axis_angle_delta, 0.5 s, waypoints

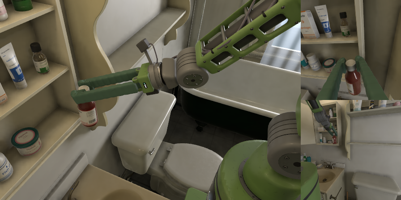R 646 78 1370, 90 24 -37, 26 -97 0, 28. Camera 280 465 1779, 28 -70 -66, -92 -40 4

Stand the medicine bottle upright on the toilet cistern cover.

position: -8.6 -14.2 -8.9; rotation: -0.02 -0.01 1.00 15.1; gripper: 0.0
